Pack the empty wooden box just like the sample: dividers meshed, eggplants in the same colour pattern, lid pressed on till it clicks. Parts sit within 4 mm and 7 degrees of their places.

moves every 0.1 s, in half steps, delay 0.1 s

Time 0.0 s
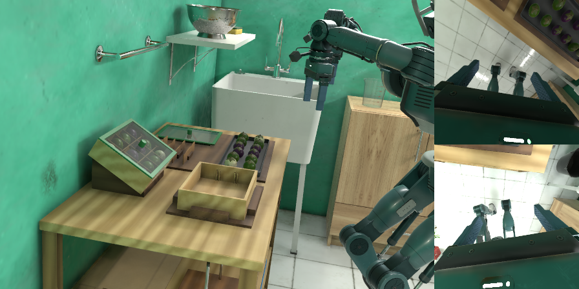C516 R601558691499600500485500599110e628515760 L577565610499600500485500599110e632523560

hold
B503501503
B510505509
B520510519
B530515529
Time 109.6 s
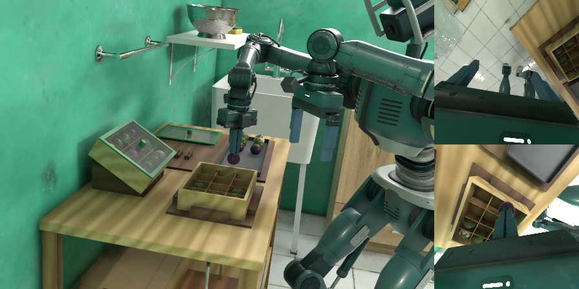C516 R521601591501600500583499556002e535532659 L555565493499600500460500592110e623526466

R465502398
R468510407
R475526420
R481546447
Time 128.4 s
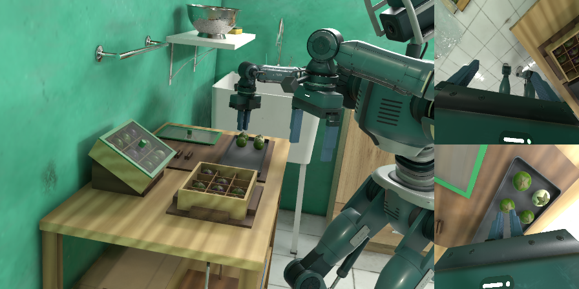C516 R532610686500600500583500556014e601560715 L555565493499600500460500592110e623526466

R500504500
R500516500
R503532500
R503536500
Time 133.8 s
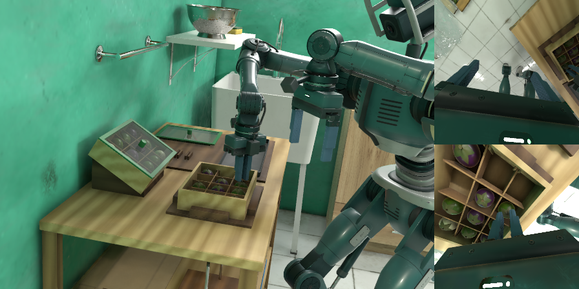C516 R527613572500600500583500556014e531535641 L555565493499600500460500592110e623526466

R514478583
R519492603
R520500607
R520502607
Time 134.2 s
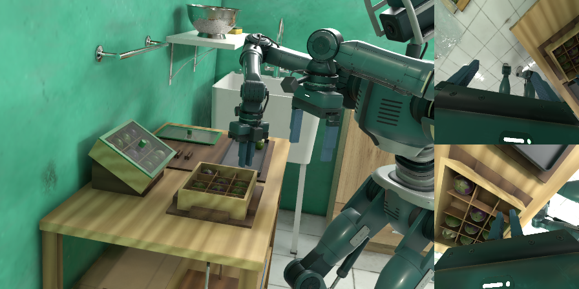C516 R530609589500600500583500556014e534532657 L555565493499600500460500592110e623526466

R519502608e544506606
R520500610e555510610
R520500610e566520606
R520502610e576528602
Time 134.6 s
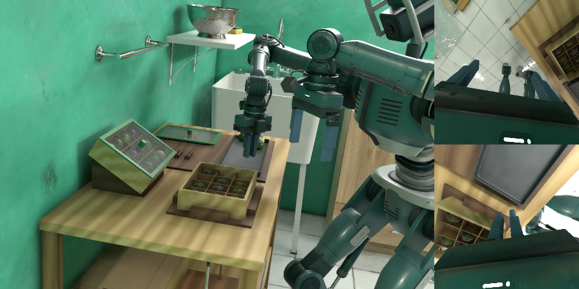C516 R535609611500600499583501556014e543534680 L555565493499600500460500592110e623526466

R520502610
R520502610
R520502613
R519502611
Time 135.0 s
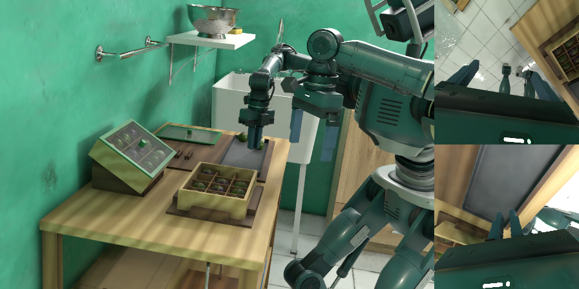C516 R539610634500600499583501556014e562542702 L555565493499600500460500592110e623526466

R520500610
R519502608
R519502611e619556523
R517502607e607550510
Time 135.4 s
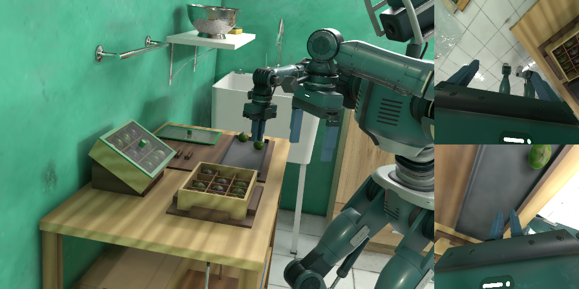C516 R544610657500600499583501556014e589555714 L555565493499600500460500592110e623526466

R516500597e592536502
R514500585e575522498
R511500574e557514496
R509502560
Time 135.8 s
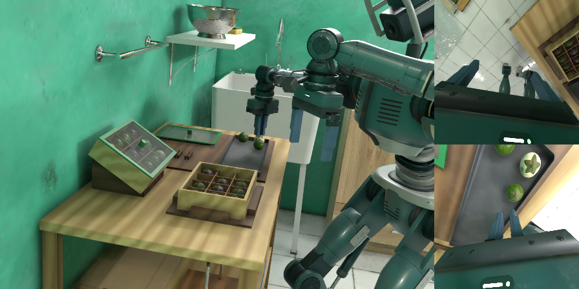C516 R547610676500600499583500556014e609564715 L555565493499600500460500592110e623526466

R507502543
R505500523e514490501
hold
R499498501500500500500
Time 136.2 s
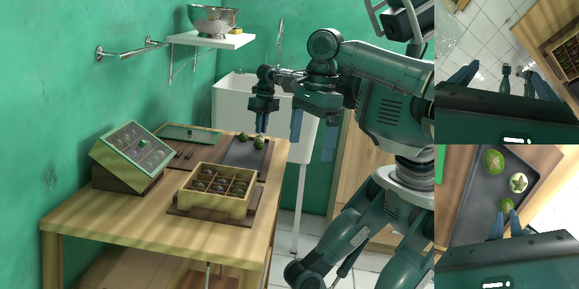C516 R549610684500600500583500556014e616564715 L555565493499600500460500592110e623526466

hold
hold
R499518499
R499534499
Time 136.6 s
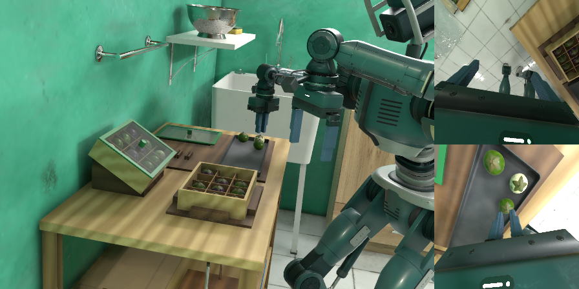C516 R549610684500600500583500556014e616564715 L555565493499600500460500592110e623526466

R500538500
R500530500
R500518500
hold
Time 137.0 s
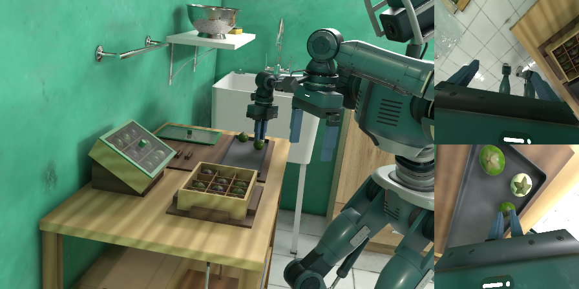C516 R548617684500600500583500556014e616563715 L555565493499600500460500592110e623526466

hold
hold
R500498500500500500486
hold
hold
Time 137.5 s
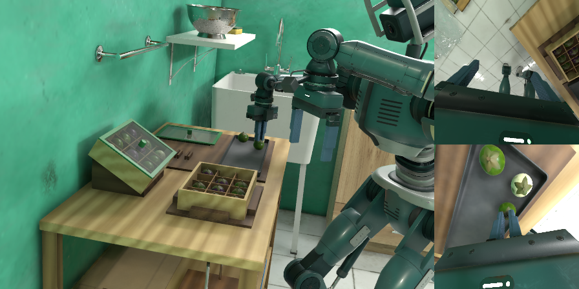C516 R548618684500600500583500556011e616563715 L555565493499600500460500592110e623526466

hold
hold
R499496499e499506499
R497478494e493506498
R492458483e483500502
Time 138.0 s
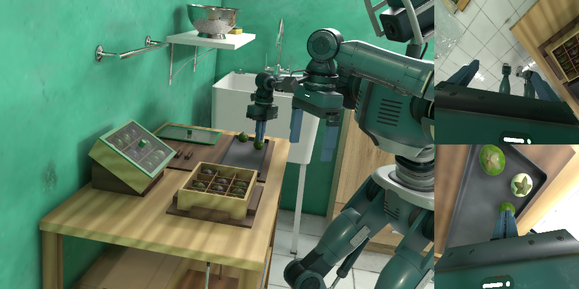C516 R548617684500600500583500556002e616563715 L555565493499600500460500592110e623526466

R479458451e447490505
R465470421e412480505
R455480402e388468500
R454484395e379458490
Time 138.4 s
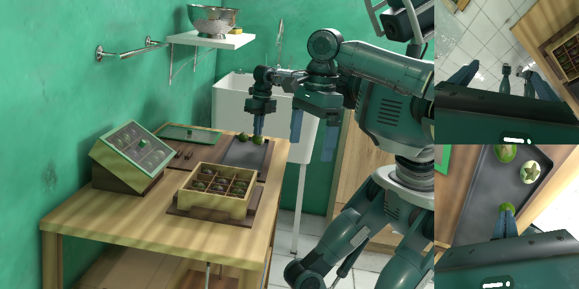C516 R545610677500600500583500556002e606562716 L555565493499600500460500592110e623526466

R456488397
R454488395
R454488395
R454488395
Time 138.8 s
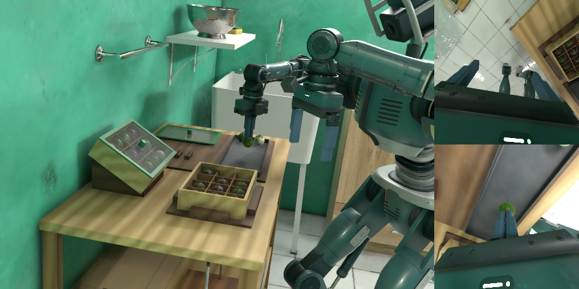C516 R534607653500600500583500556002e580551711 L555565493499600500460500592110e623526466

R453486394
R453486394e402448421
R451486395e411450410
R451488395
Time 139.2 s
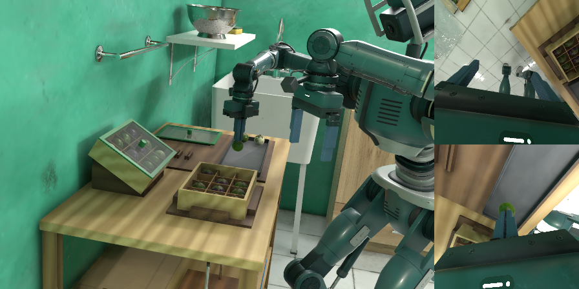C516 R525604631501600500583499556002e557540697 L555565493499600500460500592110e623526466

R453490394
R453490394
R453494394
R453498394
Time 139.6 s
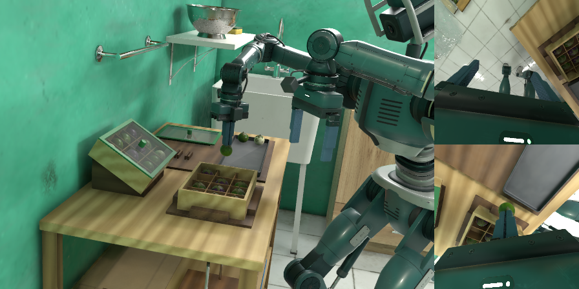C516 R515601609500600500583499556002e541533676 L555565493499600500460500592110e623526466

R453500394e464492391
R454504398
R458516408
R465532424
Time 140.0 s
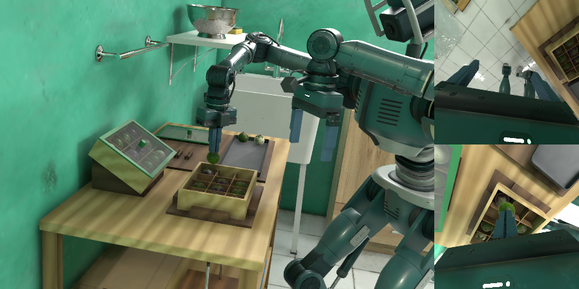C516 R506601589501600500583499556002e533531653 L555565493499600500460500592110e623526466

R478550455
R491560484
R497554500
R497538503
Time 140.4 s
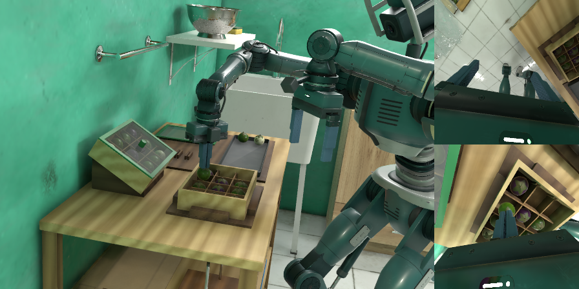C516 R500610576501600500583500556002e531537641 L555565493499600500460500592110e623526466

R500520503
hold
hold
hold
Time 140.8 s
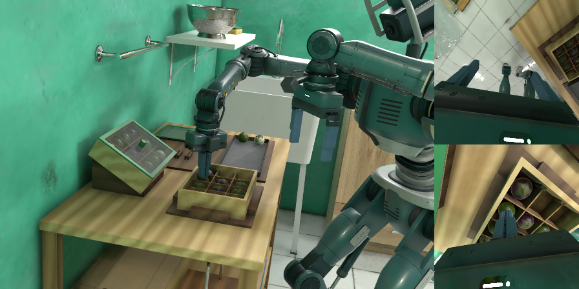C516 R500616576500600500583500556002e531540641 L555565493499600500460500592110e623526466

R500500500500500500512
hold
hold
hold
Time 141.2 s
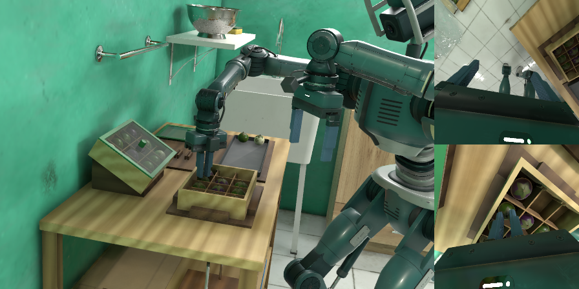C516 R500616576500600500583500556014e531540641 L555565493499600500460500592110e623526466

R499496501
R501478507
R506460519
R521464549
R532480582
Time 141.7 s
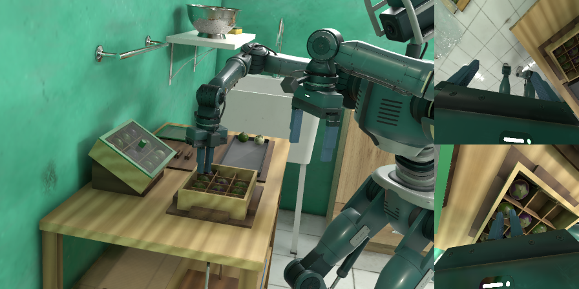C516 R500613577500600500583500556014e531538643 L555565493499600500460500592110e623526466

R537494602e522482603
R541498606
R544500606
R544502609
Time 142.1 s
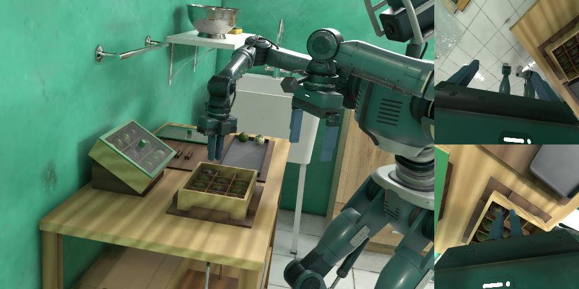C516 R508609597500600499583501556014e535534664 L555565493499600500460500592110e623526466

R543502611
R541502609
R543502608
R541502606
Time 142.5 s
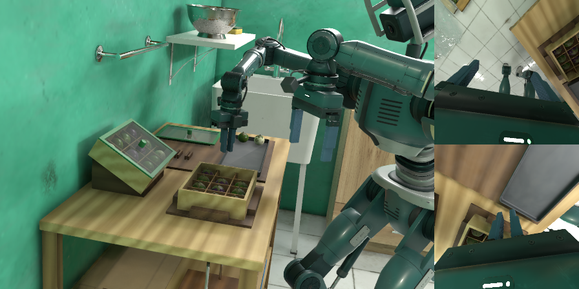C516 R517609619500600499583501556014e547537686 L555565493499600500460500592110e623526466

R541502609503500500500
R541502609
R543502608
R541502606
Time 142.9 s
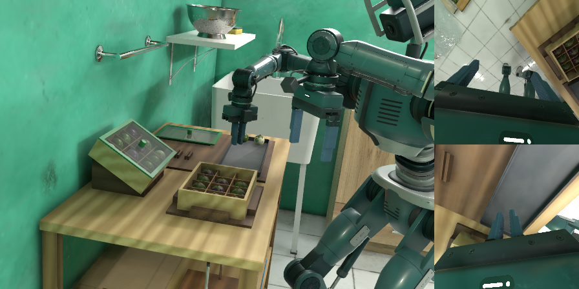C516 R527609642499600500583501556014e566545705 L555565493499600500460500592110e623526466

R541502606e617558544
R541500609
R543502608
R541502609
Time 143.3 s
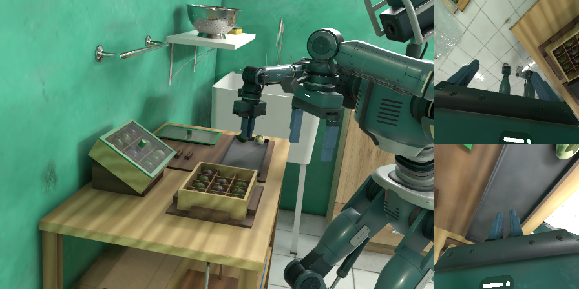C516 R536610664499600499583501556014e591557714 L555565493499600500460500592110e623526466

R540502605e598532499
R537500599e585526495
R532502587e570516493
R527502573e553496495
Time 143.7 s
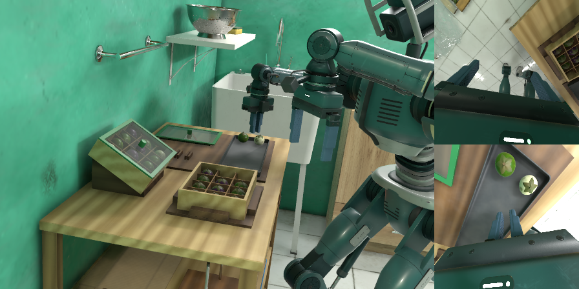C516 R544610685499600500583501556014e613564715 L555565493499600500460500592110e623526466

R521500555e540480499
R517500542
R509500524
hold
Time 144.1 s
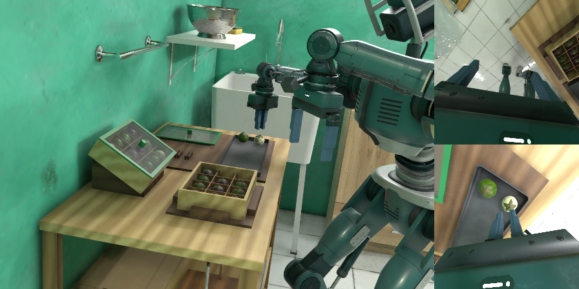C516 R549610698500600500583500556014e622562714 L555565493499600500460500592110e623526466

hold
hold
R501518499
R503534500
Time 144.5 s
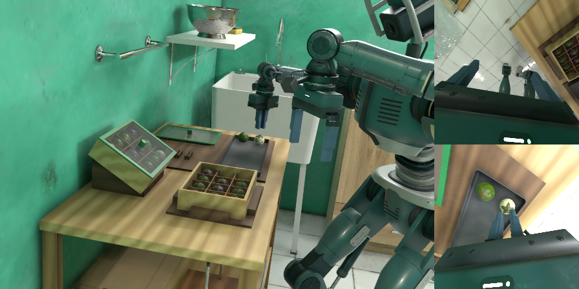C516 R550611699500600500583500556014e623562714 L555565493499600500460500592110e623526466

R503538500
R501530499
R500516500
R500506500
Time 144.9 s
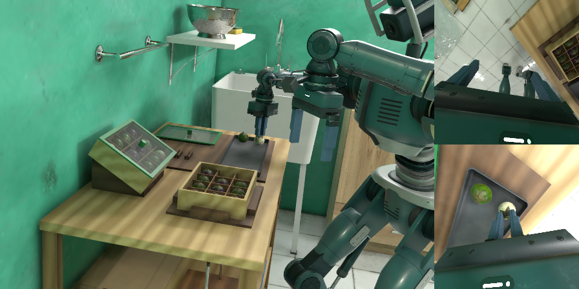C516 R550618699500600500583500556014e623562714 L555565493499600500460500592110e623526466

hold
hold
R500500500500500500486
R500498500
hold
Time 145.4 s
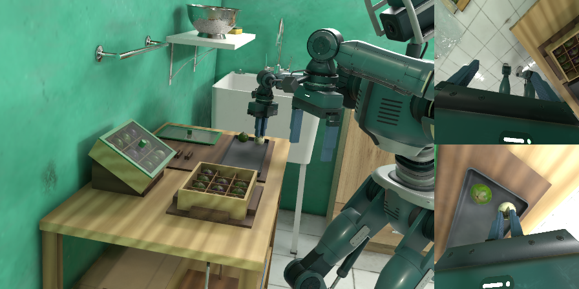C516 R550618699500600501583500556012e623562714 L555565493499600500460500592110e623526466

hold
hold
R500496500
R500478494e496508498
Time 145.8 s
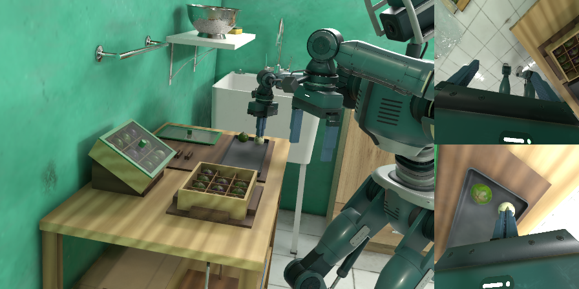C516 R550618699500600500583500556002e623562714 L555565493499600500460500592110e623526466

R496460481
R491460449
R486472417
R483482396e435492509
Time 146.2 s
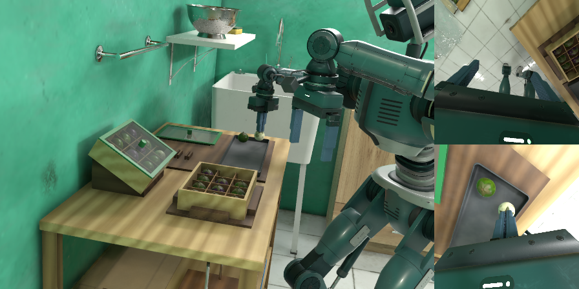C516 R549611694499600500583500556002e621562714 L555565493499600500460500592110e623526466

R481486392499500499500e422492507
R481488389e411484504
R480488387e397472498
R481488386e389466489
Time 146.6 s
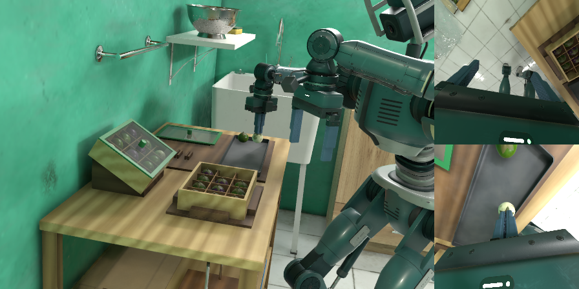C516 R546608675500600501583500556002e605559716 L555565493499600500460500592110e623526466

R483490388e382458479
R480488387
R480490387
R479488389e383450436
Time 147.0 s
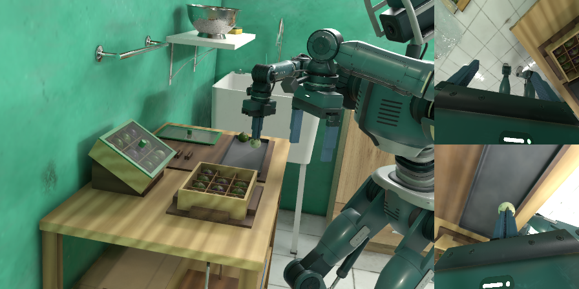C516 R541606648500600501583499556002e580551711 L555565493499600500460500592110e623527466

R480488387e388446427
R479488389e397446413
R480490387
R480490387
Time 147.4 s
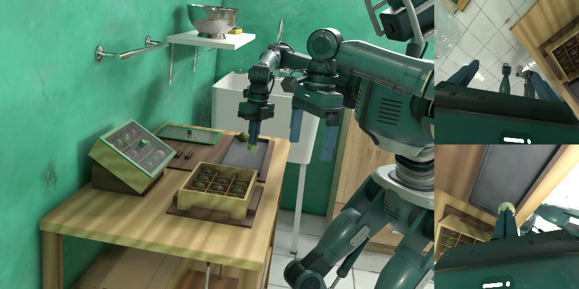C516 R537603625500600501583500556002e555540696 L555565493499600500460500592110e623526466

R480490387
R480494387
R480500390
R482514402e462494404
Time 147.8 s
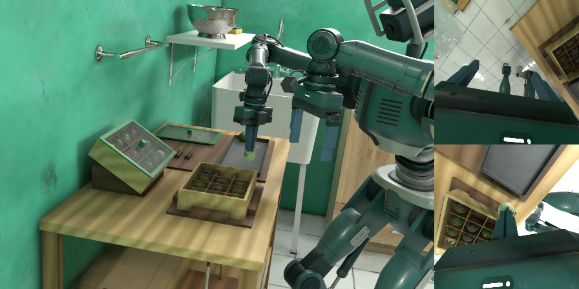C516 R533601601500600501583499556002e540534674 L555565493499600500460500592110e623526466

R486532420e473504421
R490548454e483516450
R496558484
R497552500
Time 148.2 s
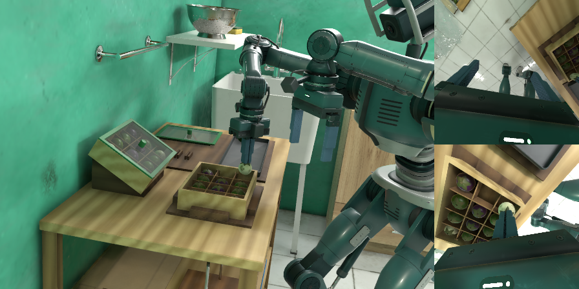C516 R530607585500600501583499556002e533534656 L555565493499600500460500592110e623526466

R499540501
R499520501
hold
hold
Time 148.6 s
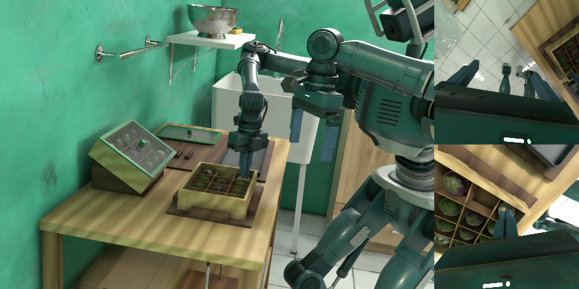C516 R530615584500600500583500556002e532538655 L555565493499600500460500592110e623526466

R500500500
R500500500500500500512
hold
hold
hold
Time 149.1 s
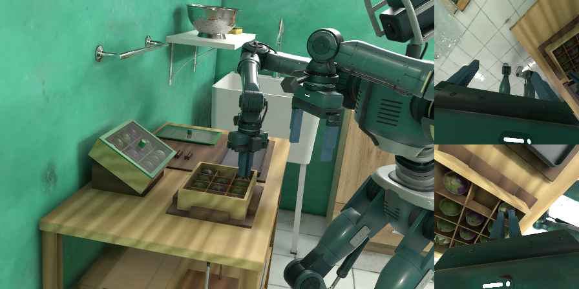C516 R530616584500600500583500556014e532538655 L555565493499600500460500592110e623526466

R500498503
R500478508
R501460518
R501464551
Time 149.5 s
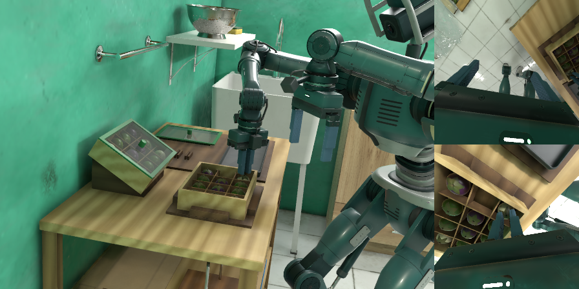C516 R529612586500600500583500556014e533538656 L555565493499600500460500592110e623526466

R503482585
R503494606
R504498613e553506609
R503500612e561510604
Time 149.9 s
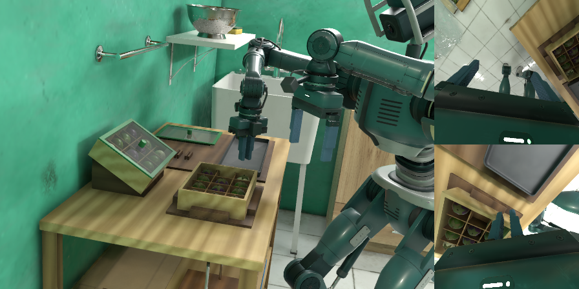C516 R530609604500600500583500556014e539537673 L555565493499600500460500592110e623526466

R504502613e570520599
R506504615e580526595
R504502613
R503500612
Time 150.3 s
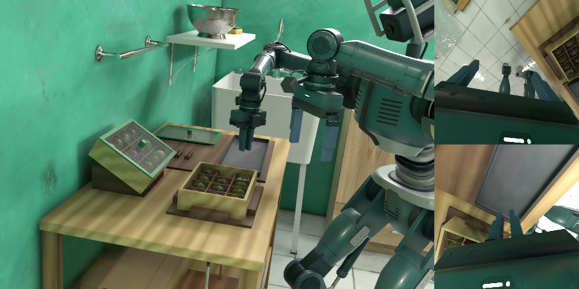C516 R532609627500600499583501556014e554540694 L555565493499600500460500592110e623526466

R503500615
R503502615
R502502613
R502502613
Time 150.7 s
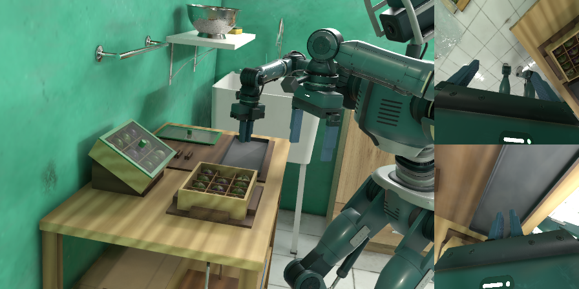C516 R533610651500600499583501556014e575549710 L555565493499600500460500592110e623526466

R503502615
R504502613e584530517
R503500612e572528510
R502502608500500500500e559520505
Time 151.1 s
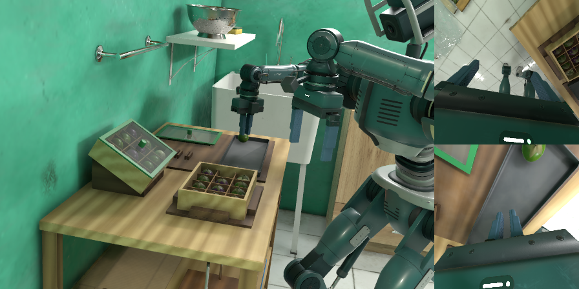C516 R534610675500600499583500556014e595556715 L555565493499600500460500592110e623526466

R502502602e545514502
R502500591e533510500
R502500575e524506499
R501500559e517500501
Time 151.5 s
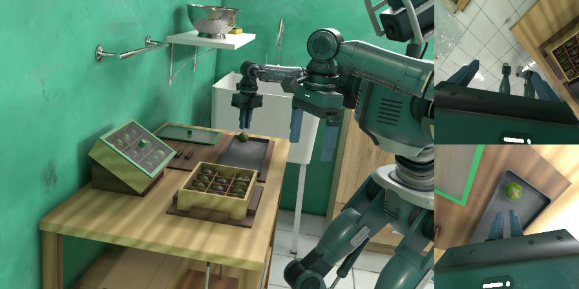C516 R534610693500600499583500556014e605560716 L555565493499600500460500592110e623526466

R500500544e511502500
R501500524
hold
hold
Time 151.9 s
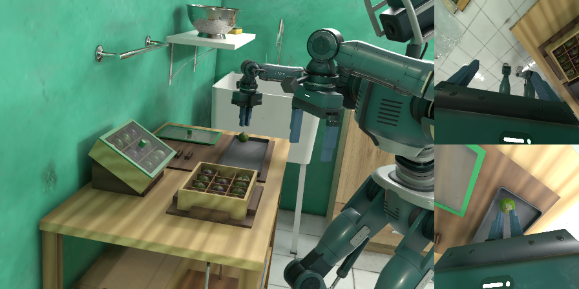C516 R535610703500600499583500556014e608560716 L555565493499600500460500592110e623526466

hold
hold
R500518500
R501534501
R501538501
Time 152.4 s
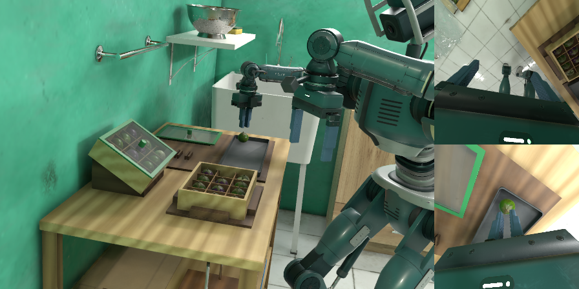C516 R535613703500600500583500556014e608560716 L555565493499600500460500592110e623526466

R501530501
R500516500
R500506500
hold
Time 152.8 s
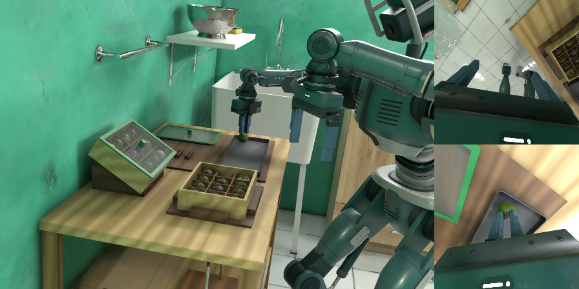C516 R535618703500600499583500556014e608560716 L555565493499600500460500592110e623526466

hold
R500500500500500500486
hold
R500498500
hold
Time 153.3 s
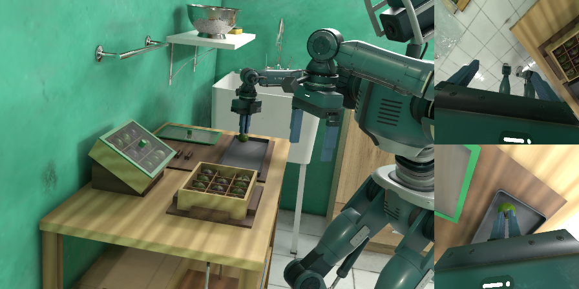C516 R535618703500600500583500556009e608560716 L555565493499600500460500592110e623526466

hold
R500496500
R497478494e496506498
R496460481
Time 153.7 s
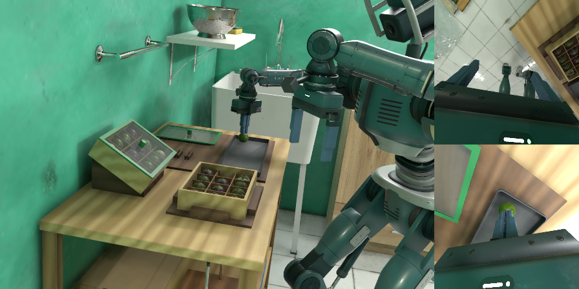C516 R535617703500600500583500556002e608560716 L555565493499600500460500592110e623526466

R492460447
R489472415
R485482396e446488498
R483488390e435486495
